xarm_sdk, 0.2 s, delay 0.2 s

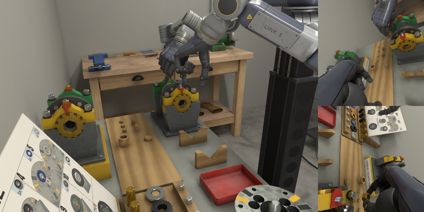R 429 -58 227, 29 -23 -93, 63 77 1, 5, tips 15 32 124, 16 59 125, 7 45 63, -10 42 56, -22 42 51. L 439 201 289, 0 0 -100, -50 87 0, 27, tips 15 -17 124, 15 -76 125, 6 -43 74, -10 -40 66, -22 -39 60. Base. Camera 720 835 505, -25 -89 -39, -96 29 -5
right.set_servo_cartesian([428.9, -58.5, 227.0, 179.4, 21.6, 140.4])
right.set_gripper_position(45)
right.move_thumb(15.0, 32.0, 123.7)
right.move_index(16.5, 59.1, 125.3)
right.move_middle(6.7, 45.0, 62.7)
right.move_ring(-10.4, 42.2, 56.1)
right.move_little(-22.1, 42.2, 50.8)
left.set_servo_cartesian([439.0, 200.9, 289.4, -180.0, 0.2, -150.0])
left.set_gripper_position(242)
left.move_thumb(14.7, -17.4, 124.4)
left.move_index(15.2, -76.0, 125.1)
left.move_middle(6.4, -43.4, 74.2)
left.move_ring(-10.0, -40.0, 65.9)
left.move_little(-21.7, -39.1, 59.5)
base.move(0.0, 0.0, 0.0)

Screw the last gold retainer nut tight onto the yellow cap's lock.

right.set_servo_cartesian([379.5, -54.9, 219.6, 180.0, 21.4, 135.5])
right.set_gripper_position(0)
right.move_thumb(17.0, 42.0, 120.7)
right.move_index(17.6, 49.2, 121.7)
right.move_middle(6.7, 45.1, 62.7)
right.move_ring(-10.6, 42.4, 56.0)
right.move_little(-21.6, 41.7, 50.9)
left.set_servo_cartesian([438.9, 201.1, 289.3, -180.0, 0.3, -150.0])
left.set_gripper_position(240)
left.move_thumb(14.8, -17.2, 124.4)
left.move_middle(6.4, -43.3, 73.9)
left.move_ring(-9.5, -40.1, 66.0)
left.move_little(-21.4, -39.1, 59.3)
